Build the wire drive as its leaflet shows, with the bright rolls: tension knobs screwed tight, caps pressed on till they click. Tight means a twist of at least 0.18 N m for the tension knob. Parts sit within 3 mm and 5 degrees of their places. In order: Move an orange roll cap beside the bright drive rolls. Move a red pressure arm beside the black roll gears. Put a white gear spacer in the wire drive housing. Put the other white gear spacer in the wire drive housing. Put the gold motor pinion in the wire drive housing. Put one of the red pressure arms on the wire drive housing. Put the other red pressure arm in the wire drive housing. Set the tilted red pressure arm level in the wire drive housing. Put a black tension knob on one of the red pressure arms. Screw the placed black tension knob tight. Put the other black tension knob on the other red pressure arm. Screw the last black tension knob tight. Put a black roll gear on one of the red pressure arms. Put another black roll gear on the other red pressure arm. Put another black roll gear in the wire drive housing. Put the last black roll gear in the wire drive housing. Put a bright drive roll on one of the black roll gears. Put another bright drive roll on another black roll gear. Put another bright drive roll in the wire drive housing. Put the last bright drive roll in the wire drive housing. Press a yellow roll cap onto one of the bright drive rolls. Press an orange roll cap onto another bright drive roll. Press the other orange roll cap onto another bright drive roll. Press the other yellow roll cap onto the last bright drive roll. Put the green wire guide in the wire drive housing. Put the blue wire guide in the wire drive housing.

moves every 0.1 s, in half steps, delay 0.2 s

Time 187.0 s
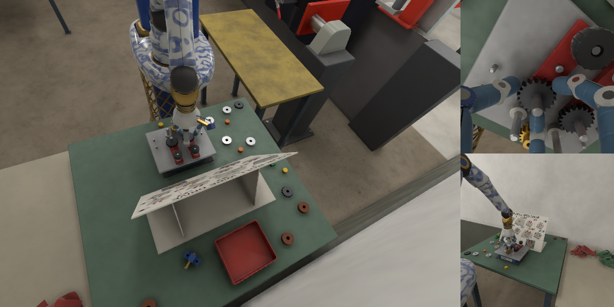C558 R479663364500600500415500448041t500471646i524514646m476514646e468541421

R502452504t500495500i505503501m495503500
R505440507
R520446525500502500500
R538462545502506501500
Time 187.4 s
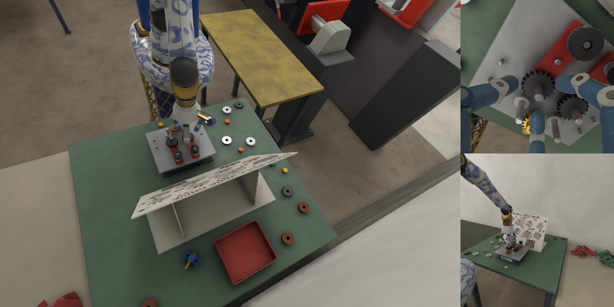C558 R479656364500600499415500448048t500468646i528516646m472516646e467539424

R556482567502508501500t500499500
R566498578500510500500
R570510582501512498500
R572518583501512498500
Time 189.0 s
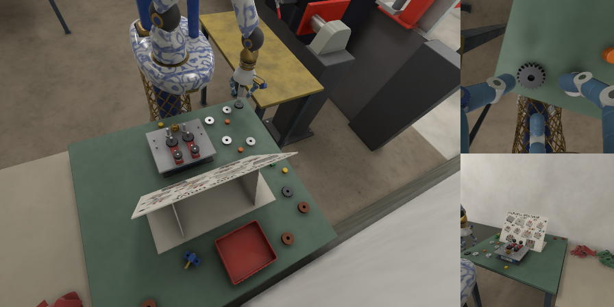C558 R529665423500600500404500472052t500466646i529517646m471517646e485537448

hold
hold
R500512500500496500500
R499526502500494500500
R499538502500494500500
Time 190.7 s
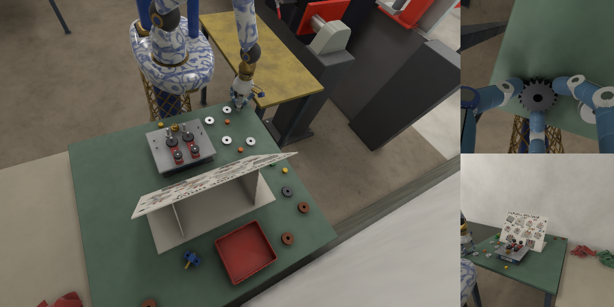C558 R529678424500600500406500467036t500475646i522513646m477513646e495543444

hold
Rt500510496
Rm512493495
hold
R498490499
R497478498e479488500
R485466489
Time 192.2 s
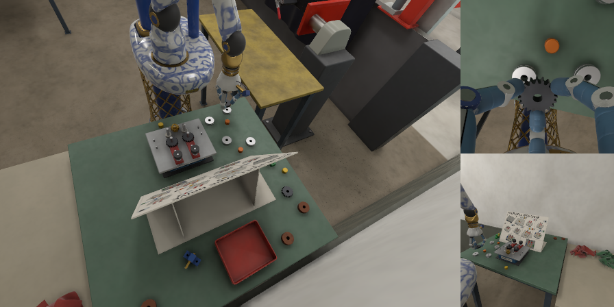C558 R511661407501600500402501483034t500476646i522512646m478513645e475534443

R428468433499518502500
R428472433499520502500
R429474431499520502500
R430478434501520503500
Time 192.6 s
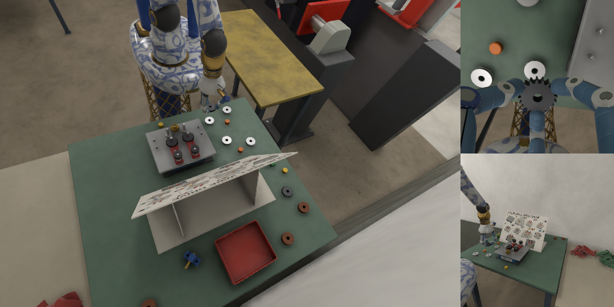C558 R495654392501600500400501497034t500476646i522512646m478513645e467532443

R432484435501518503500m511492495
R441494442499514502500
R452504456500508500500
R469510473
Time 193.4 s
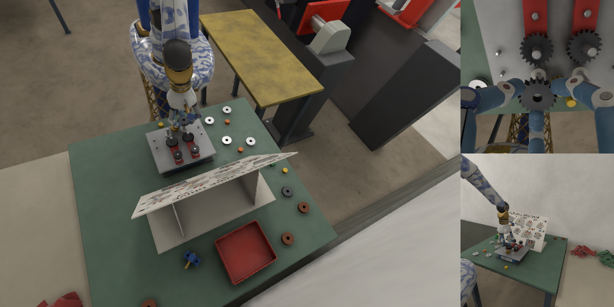C558 R474652373500600500401500514034t500476646i521513646m478512645e464534434

hold
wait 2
R500502500502496501500
R500506500502494501500
R501512498500496500500
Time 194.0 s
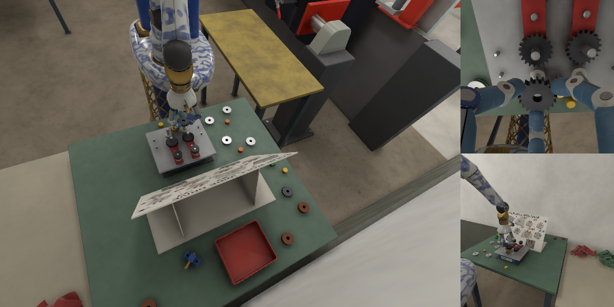C558 R474652373500600500401500513034t500476646i521513646m478512645e464534434

R500514500
R500518500
R500522500
R500524500i489492495m512493495
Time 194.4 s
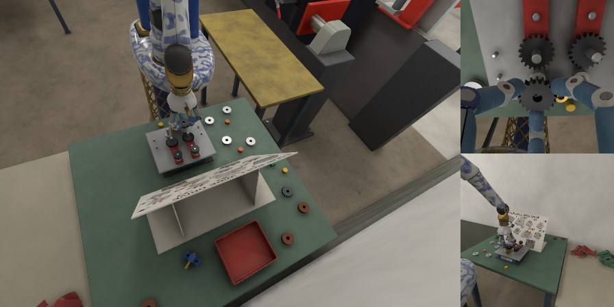C558 R474656373500600500401500511034t500476646i521513646m478512645e466535431

R500522500
R500520500
R500518500t500508497i492494496m509495496
R500514500t500503499i497498499m503498499
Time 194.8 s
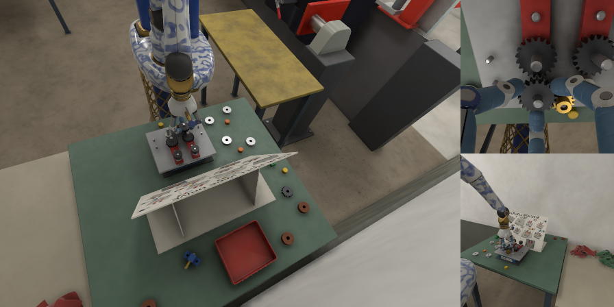C558 R474660373500600500401500511034t500476646i522512646m478512645e467537429

R500508500t500499500i500501500m499500500
Rt500499500i501501500m499500500
Rt500498500i501501500m498500500
Rt500498500i502501500m498501500
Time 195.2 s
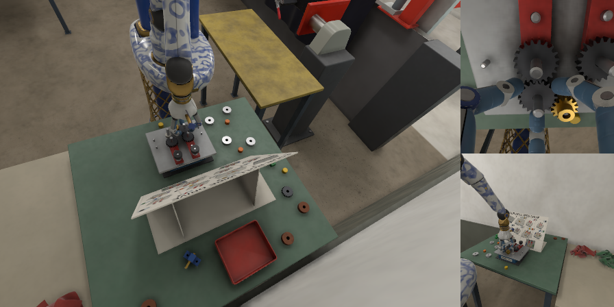C558 R474663373500600500401500511037t500474646i523513646m476513646e468538427

hold
R500498500t500498500
R500488500t500498500i501501500
R502476501t500496500i503502500m498502500
R503464502t500491501i508504501m493505501
R511456504497498501500t500490501i509505501m492505501
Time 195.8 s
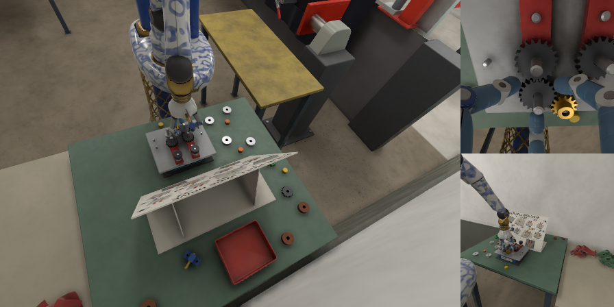C558 R474661373500600500401500511042t500471646i525515646m474514646e467537427

R537462508487492502500t500493500
R565474512475484504500
R588484512459474511500
R603492509447468515500
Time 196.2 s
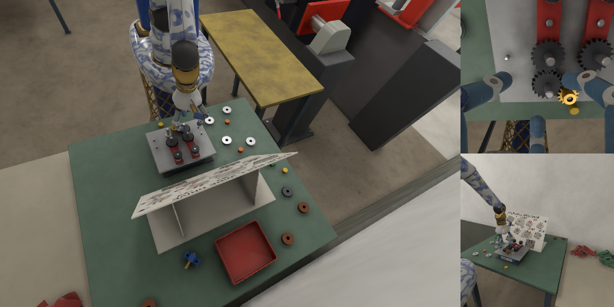C558 R480653373499600493400499507061t500461647i533519647m467519647e466534435

R618500504447468515500
R625506496453472514500
R624508486460478514500
R620508477466484515500e638568569
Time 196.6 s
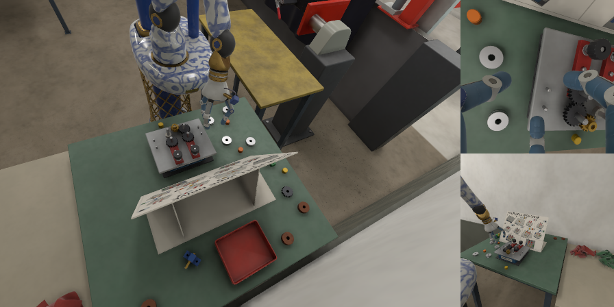C558 R502652374494590458402487487062t500461646i534520647m466519647e475533447

R616510468471488513500e633582566
R617508462475488511500e613590552
R612510452482490508500e593588524
R608512445484494507500e573580494
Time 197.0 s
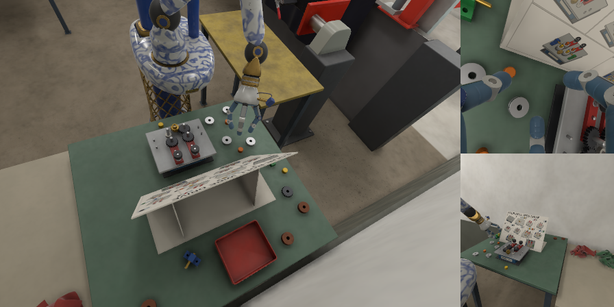C558 R528654368491578438406473480062t500461646i534520647m466519647e502546459

R603514438487496506500
R600514431488496505500
R594514423492496502500
R585514418492496502500
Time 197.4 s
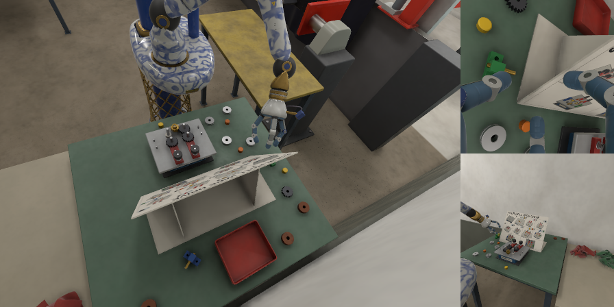C558 R551656356489571430408466479062t500461646i534520647m466519647e518563458

R570518411
R557522410496496500500
R534528422
R514534441
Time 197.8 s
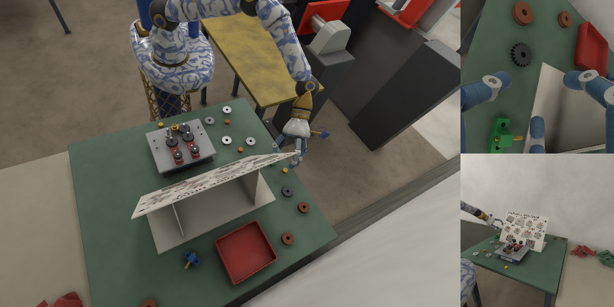C558 R568660339489568427409463479062t500461646i534520647m466519647e525580443

R503530467498498499500
R499526486
R498514496
R498506499
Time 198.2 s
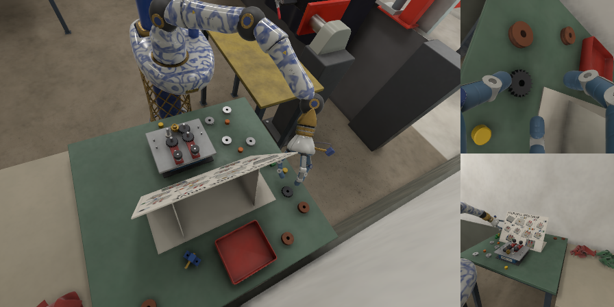C558 R572666329490567427410463478062t500461646i534520647m466519647e525593431

hold
hold
R499510495
R498520487
R499528481
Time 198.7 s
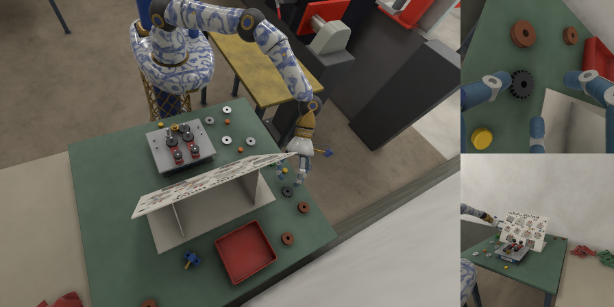C558 R572668328490567426410463478062t500461646i534520647m466519647e526595430

R497532477
R498528476
R497524477
R497516485
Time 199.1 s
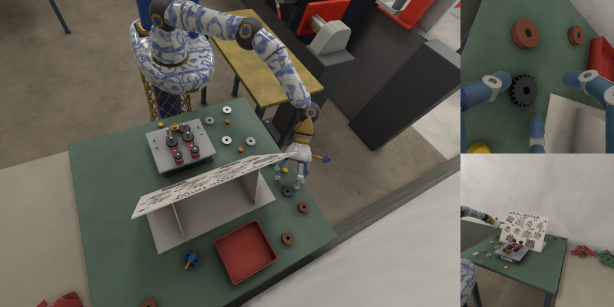C558 R571673325490567427410463478062t500461646i534520647m466519647e525601426

R499510490
hold
Rt500498501m499500500
Rt500497501
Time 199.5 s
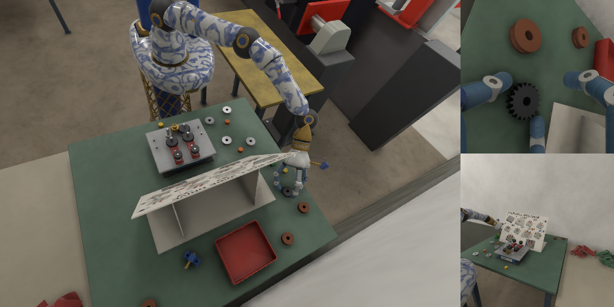C558 R571677322491567427410463478061t500463646i534520647m467520647e524606423

Rt500500501i497498500m502498500
Rt500506501i492495500m507495500
Rt500511501i489494500m510493500
R497504498t500502500i498499499m501499500
Rt500501499i496497498m504497498
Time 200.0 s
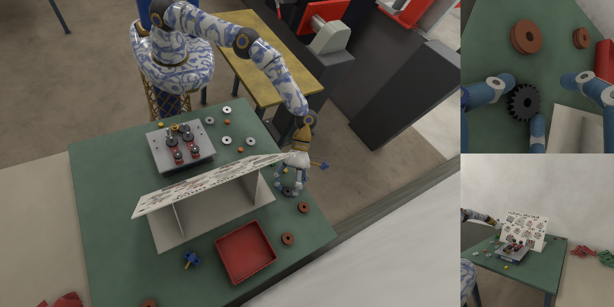C558 R571677321491567427409464478047t500469646i528516647m472516647e524606423

Rt500501499i495497498m505497498
Rt500504499i493496498m507496498
hold
Rt500505499m505496499
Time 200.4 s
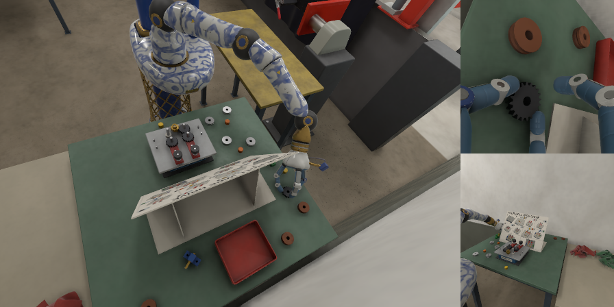C558 R571678321491567427410463478042t500470646i523513645m475515646e523606422

Ri498499500m504495499
Rt500505499
R500498500i498499500m505494498
R500488500
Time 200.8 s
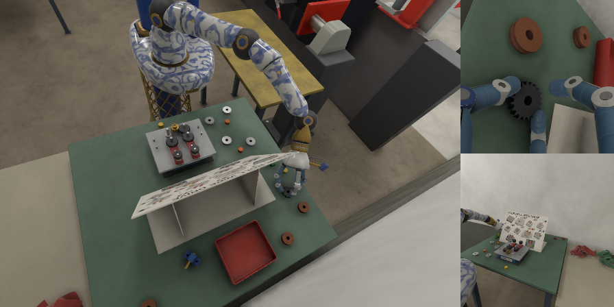C558 R571678321490567427410463478037t500471646i520511644m476516646e523606423

R498474503
R492460514
R484450528
R473450551
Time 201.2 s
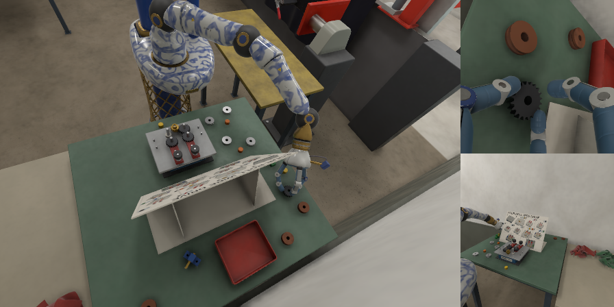C558 R571674322490567427410463478036t500471646i518510644m476516646e524604423

R460456576
R452466590
R449474595t500505499m504493498e494422587
R447482594e488434584
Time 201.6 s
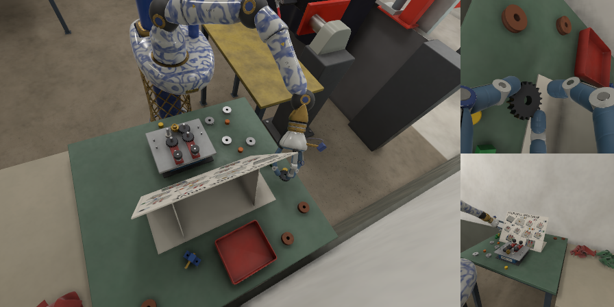C558 R564664334491567426410463478036t500471646i518510644m476515646e526586436

R448488597e486448587
R448492597503502502500e490464593
R448496597e490480601
R448502597e488490604
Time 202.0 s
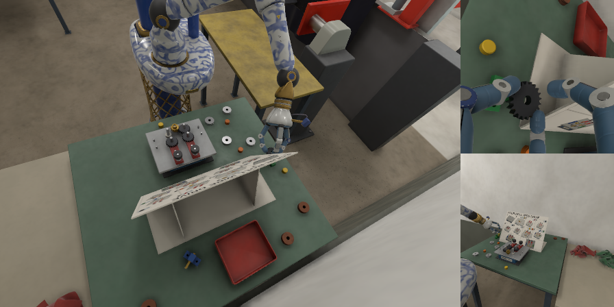C558 R552660357491567426410463477036t500471647i518510644m475515646e523570462

R449508595e486500600
R450516594e482504594
R452526590e483514589
R462536573e490526573
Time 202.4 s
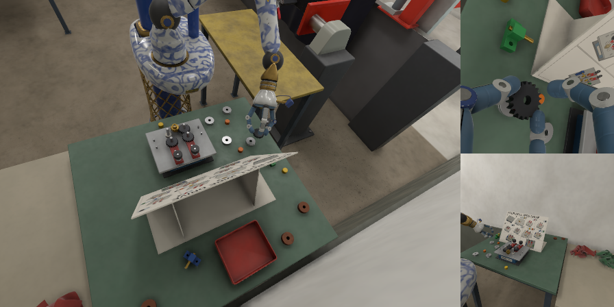C558 R543660375491567426410464478036t500471647i518510644m475515646e521568478

R473540551e498534552
R486536529e503530530
R495528513502502501500e507522511
R498526503
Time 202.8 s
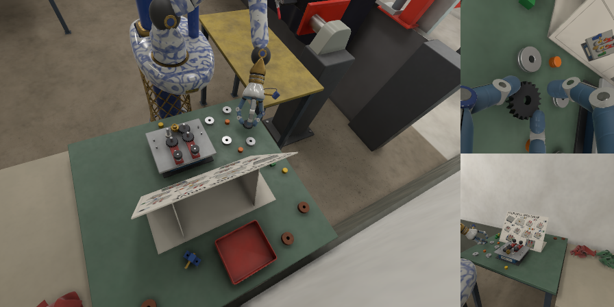C558 R535668389491567426410463478036t500471647i518510644m475515646e518573494

R500526500
R500524500
R500520500
R500512500
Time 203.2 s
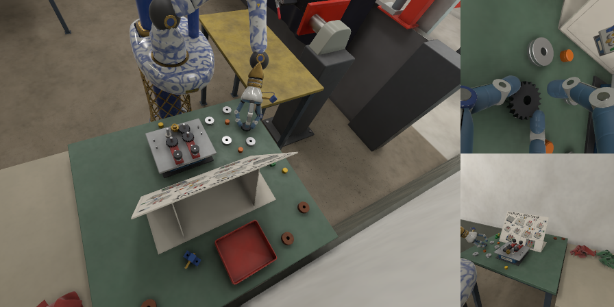C558 R535674390490567426410463479036t500471647i518510644m475515646e521579496

R500508500t500504499m503495499
Rt500501500m501498500
Rt500499500m500500499
Rt500497500i501501500m499500499
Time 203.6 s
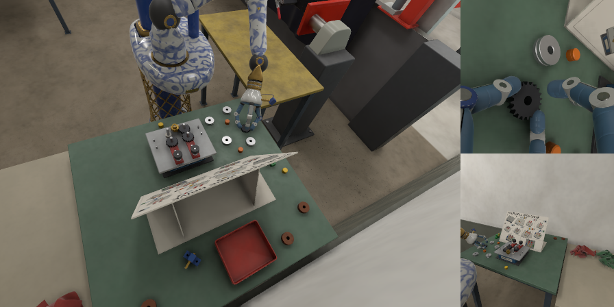C558 R535676390490567426409463479036t500472646i518510644m475515647e521580496

Rt500496500i502501500m499500499
Rt500495501i503502500m498500500
Rt500492501i508504501m495502500
Rt500489501i510506501m493502500
Rt500488502i509505502m492503501
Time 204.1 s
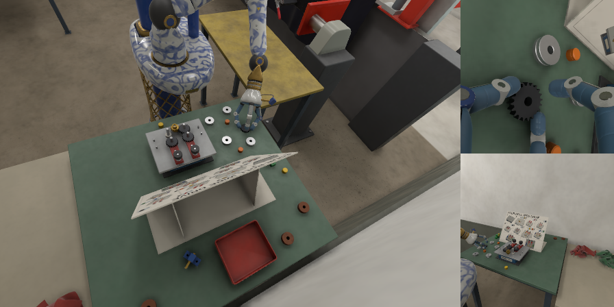C558 R535676390490567426409463479041t500471646i521512644m473517646e521580496

Rt500488501i506504501m493502501
Rt500488502m493502501
Rt500488502
Rt500488502m493501501
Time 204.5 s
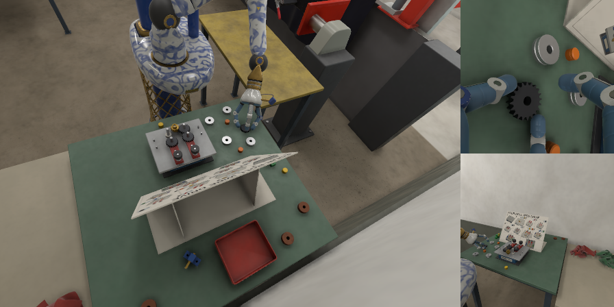C558 R535675390490567426409463479053t500467645i530517646m470519646e521580496

Ri501500501
Rt500488503m493501502
Rt500490503m495500502
R502496501t500493502m497500501
R500486500502500501500t500500501i498499500m501498500
R499478497513502498500t500504500i495497499m505497499
R499476497527504493500t500512497i489494496m512493496
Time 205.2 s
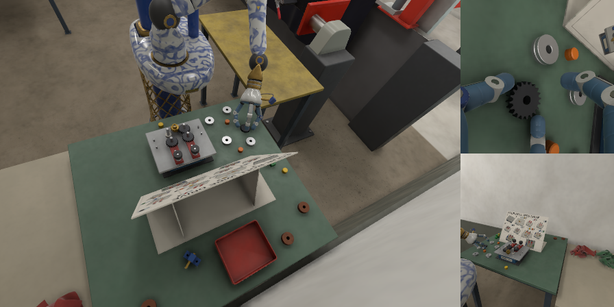C558 R535675390490567427409463479059t500463647i532518647m467520647e521579496

R498480496546510488500t500515495i483490493m518490494
R496480495560512484500t500499500i503502501m498501501
R498476492566514483500
R501474491565514484500
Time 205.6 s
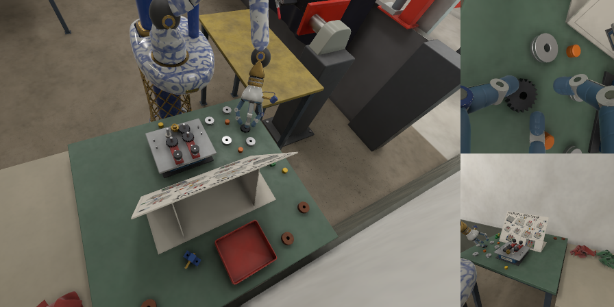C558 R535671390491584446406475476031t500474644i519511642m480512643e512555470

R501478494556514487500
R500484496547512490500
R501488498534508494500
R500492500521504496500
